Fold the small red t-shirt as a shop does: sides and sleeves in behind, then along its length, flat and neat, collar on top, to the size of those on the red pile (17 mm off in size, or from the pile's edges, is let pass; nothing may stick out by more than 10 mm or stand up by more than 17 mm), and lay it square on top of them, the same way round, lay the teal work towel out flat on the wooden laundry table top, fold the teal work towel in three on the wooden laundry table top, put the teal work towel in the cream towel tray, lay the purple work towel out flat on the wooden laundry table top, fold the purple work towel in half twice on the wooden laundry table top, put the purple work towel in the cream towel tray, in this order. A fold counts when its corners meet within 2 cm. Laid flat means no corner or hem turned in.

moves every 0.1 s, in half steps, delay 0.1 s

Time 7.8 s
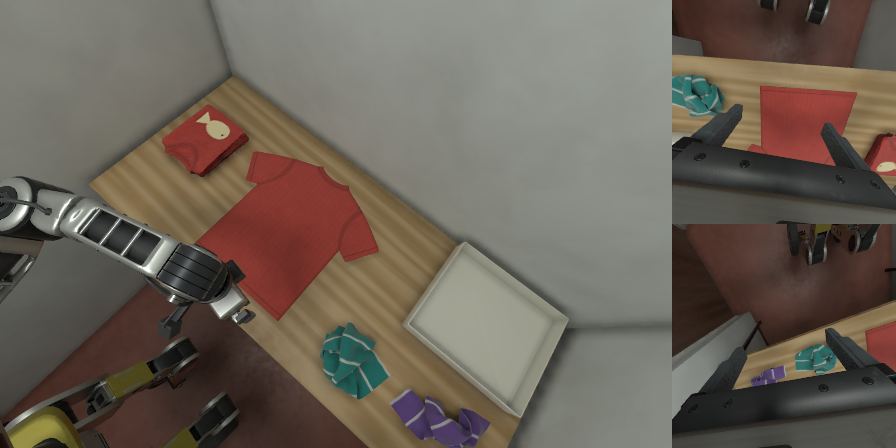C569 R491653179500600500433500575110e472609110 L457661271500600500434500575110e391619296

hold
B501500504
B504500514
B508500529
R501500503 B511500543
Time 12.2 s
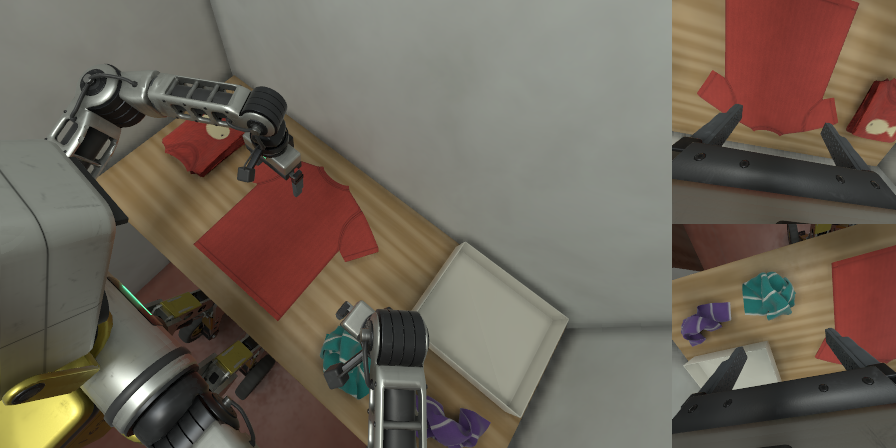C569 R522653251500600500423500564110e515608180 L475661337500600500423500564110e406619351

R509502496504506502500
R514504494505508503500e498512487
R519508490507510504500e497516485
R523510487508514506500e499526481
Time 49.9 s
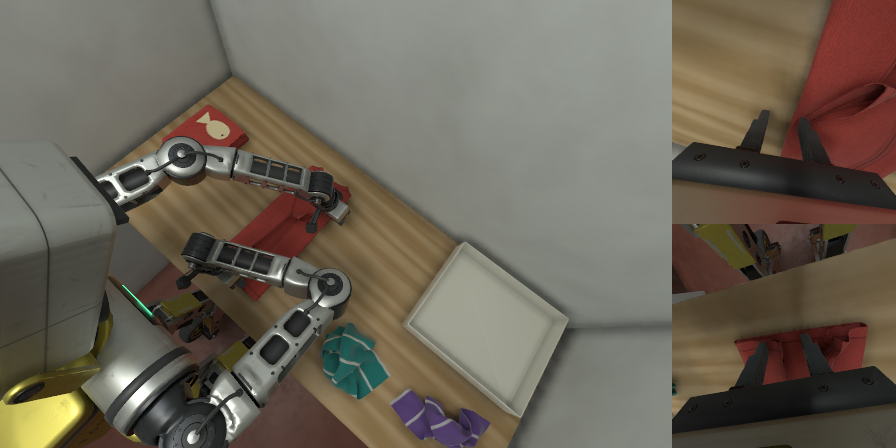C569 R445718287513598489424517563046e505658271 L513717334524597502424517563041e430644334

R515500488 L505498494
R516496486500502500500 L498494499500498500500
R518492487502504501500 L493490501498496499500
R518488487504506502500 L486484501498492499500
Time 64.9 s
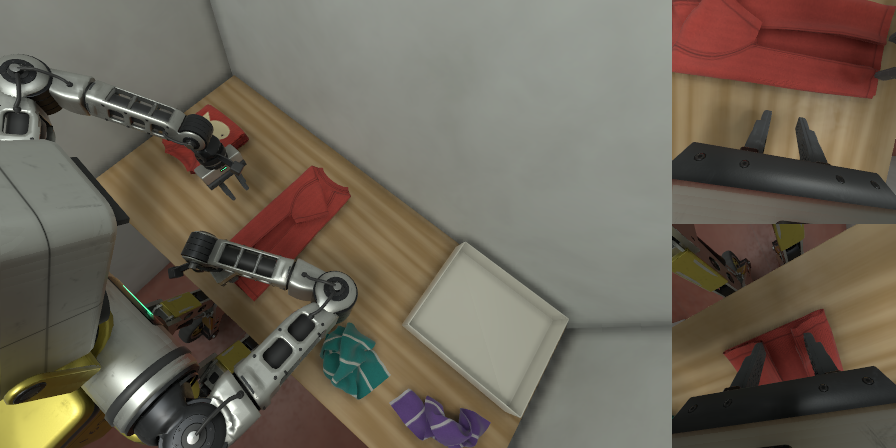C569 R440714292499600501440499580054e508657268 L443701344525595480428504430035e362626361

R522494480503532506497 L487514459497494501500
R525494479502532505500 L486514459497494501500e496496500
R525494479502534505500 L487514459496494500500e500496500
R525496479501534507500 L489514460
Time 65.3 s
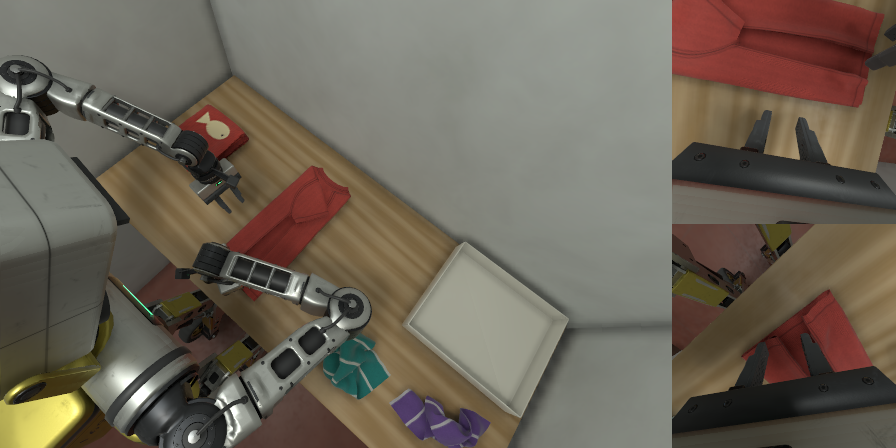C569 R445712288495600504460494592046e515658260 L441704335525595480432502427035e361626361

R525498479501532507495 L488514462498496499500
R524500481502530505500 L489512465498494499500
R520498483502528505500 L489510469497494501500
R519500485500524504500 L490508472497496501500
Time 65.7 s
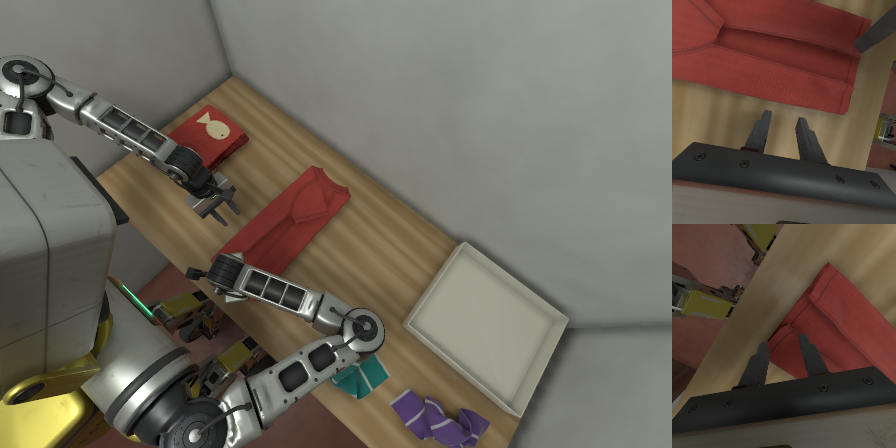C569 R450711284491599507484492598041e520659250 L438707327526594479435501424035e361626361

R516500486500520504500 L492508476
R509500491501512503500 L496504486498498499500
L498502495
hold
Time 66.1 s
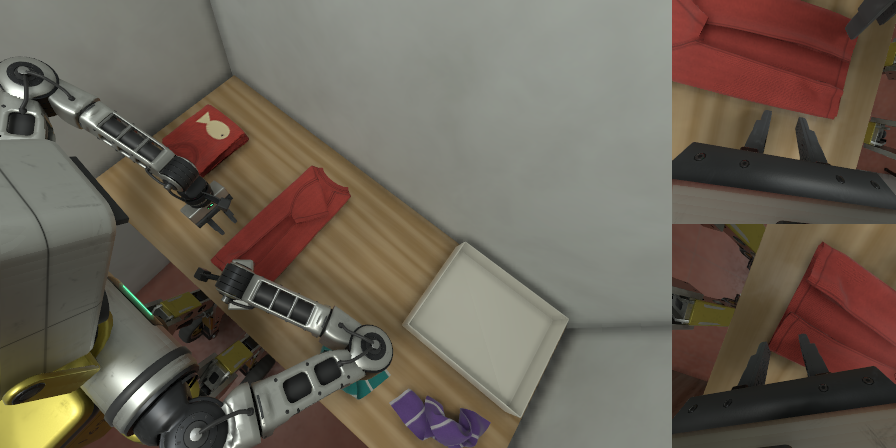C569 R453711281489599509499491600041e523660243 L437708322527594478436500423035e362627361

L500500500
hold
R500490500e498494499 L500488500e504484500
R500472500e498478499 L500472500e504468500
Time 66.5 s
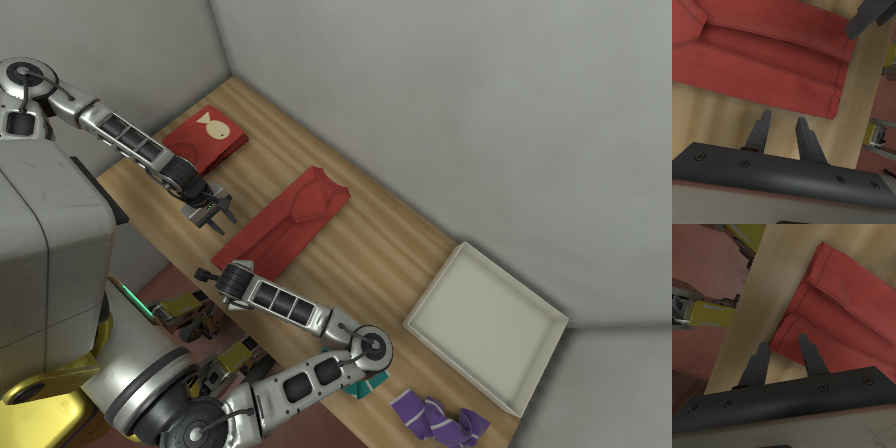C569 R453711281489599509499491600041e523660244 L437708322527594478437500423035e362627361

R500460500e500462500 L500460500e503458499
R500460500e500458500 L499460502e502458501
R500466500e500464500 L500466500e502466501
R500482500 L500482500e500484500
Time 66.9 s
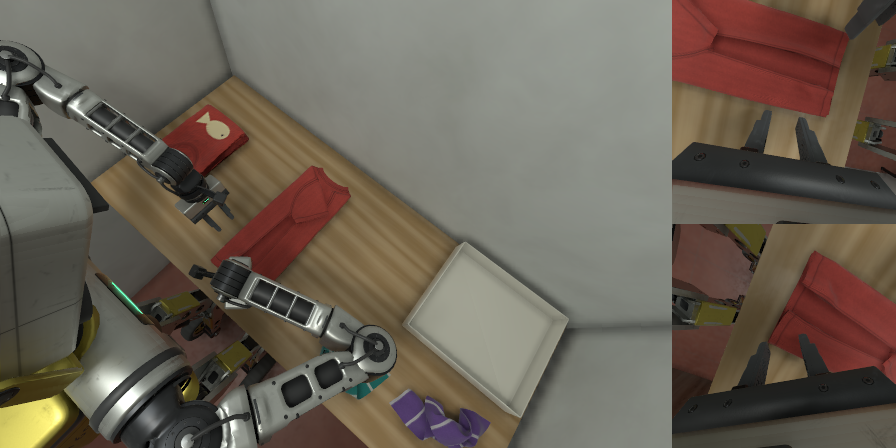C569 R453703281489599509499491600041e523653243 L436700322527594478436500423035e362619361

hold
hold
hold
L500498500
hold
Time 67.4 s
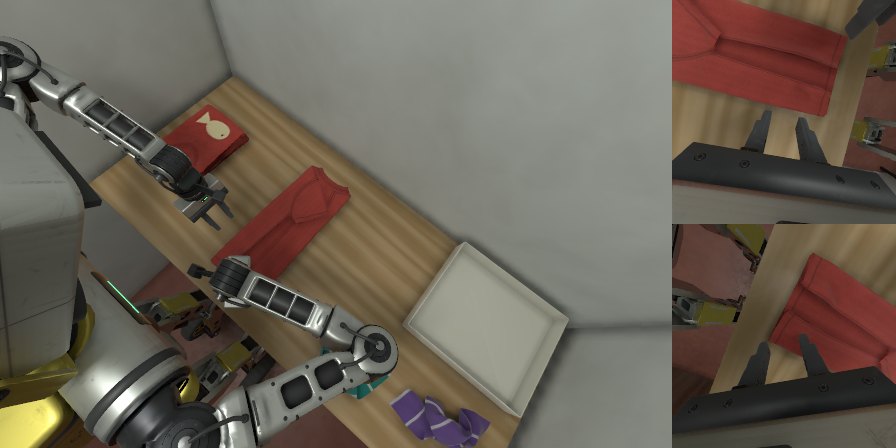C569 R453702281489599509499491600041e523650243 L436699322527594478436500423035e362617361

B506500501
B518500501
B529500501
B531500501
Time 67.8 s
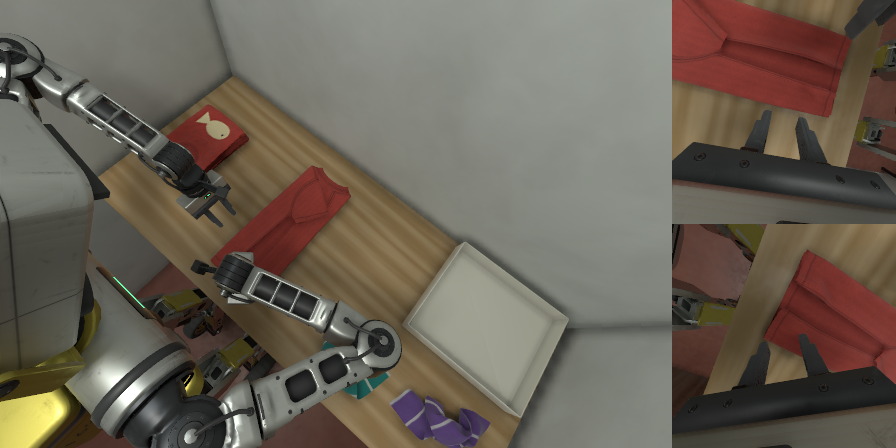C569 R456701285489599509499491600041e525650246 L439698326527594478437500423035e363617363

B520500501
hold
hold
hold
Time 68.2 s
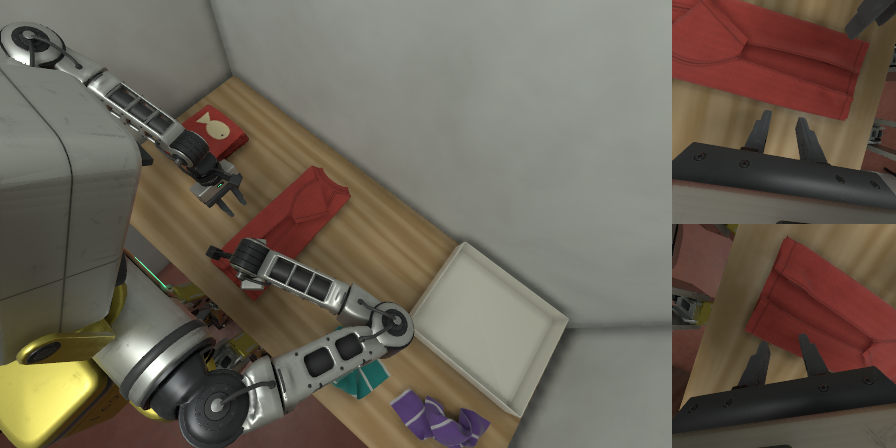C569 R461701290489599509498491600041e531650253 L444698331527594478437500423035e369617370

hold
hold
hold
R501502498501508503500 L499502493
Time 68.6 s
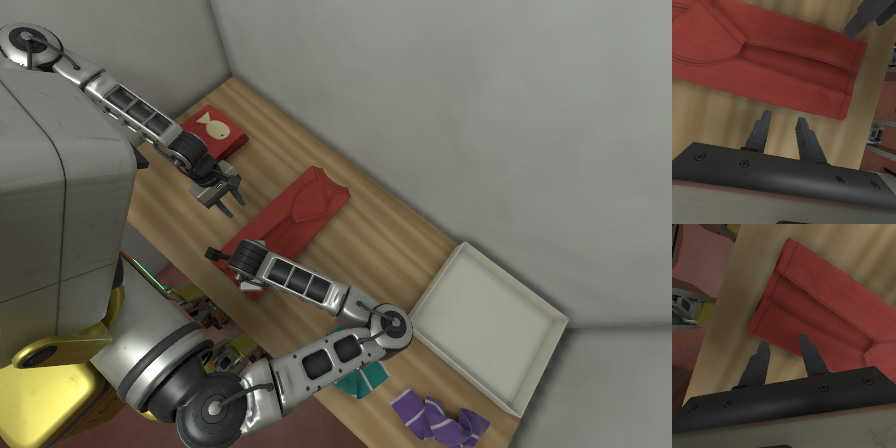C569 R460701290489599509499491600041e531650253 L444698331527594478437500423035e369617370

R503504499502516505497 L498506487
R505504498501520507500 L498508483
R505504498501522507500 L497508480
R504506497503526508500 L496510478
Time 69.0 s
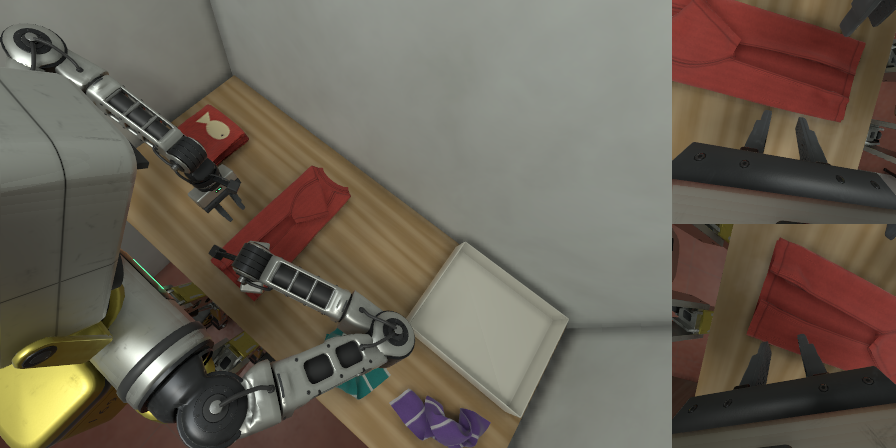C569 R461702290486598511511490599038e531652250 L443700328527594478437500422035e370618370

R504508497502526510500 L496510478
R504508497499526511500 L496510478
R503508499499528511500 L495512475
R503508499501530512500 L496514473
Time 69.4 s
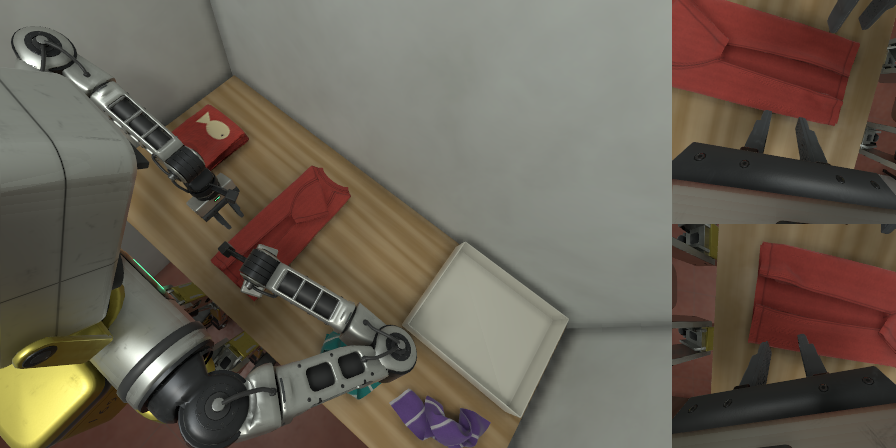C569 R462704289482597514531492595038e532654243 L442702323527594478437500422035e372619371

R504510497501528512500 L496514473
R505510498499526511500 L493514474
R503510499499524511500 L493514474
R501512498500522509500 L492514473e523510499
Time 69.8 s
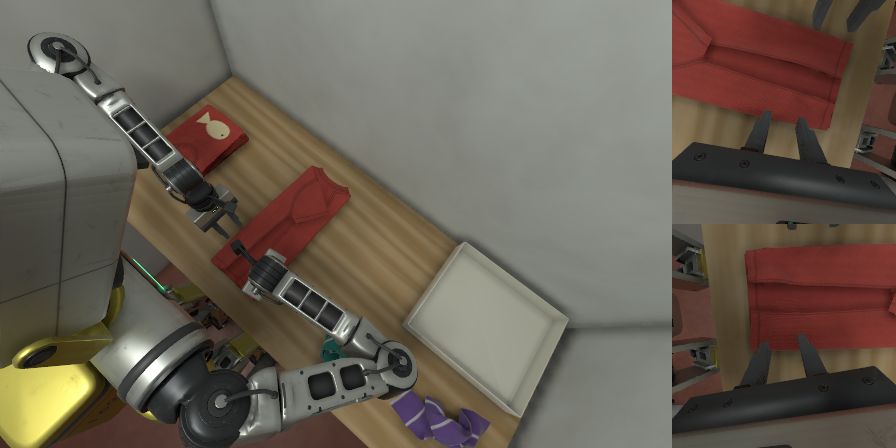C569 R463706289477596518550496586038e533656236 L441705318527594478437500422035e376622371

R503514499500520509497 L492514473e523510499
R501514498499516506500 L492516476502502501500e520518501
R503514499500512504500 L492516477
R500514500 L490516477500500500500
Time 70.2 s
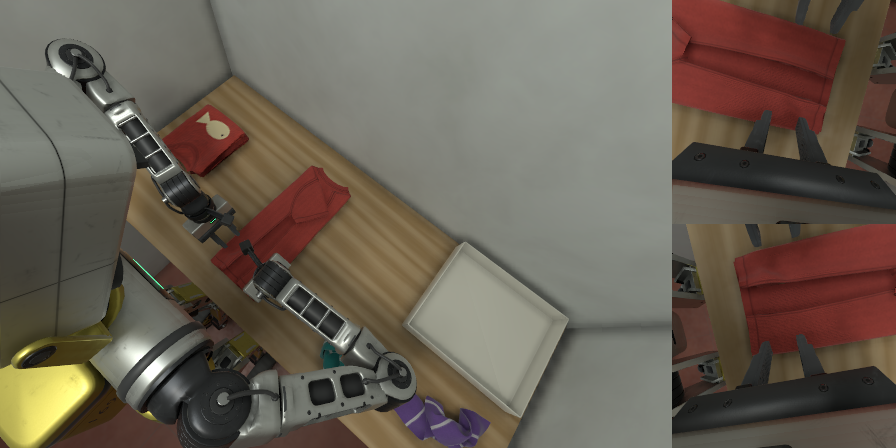C569 R463709289474594521562499579035e533658231 L440708312527594479436501423035e380625371

R499514497499502502500 L489516478
R492514494 L488516480
R488514489 L488518480
R482514486 L490516481
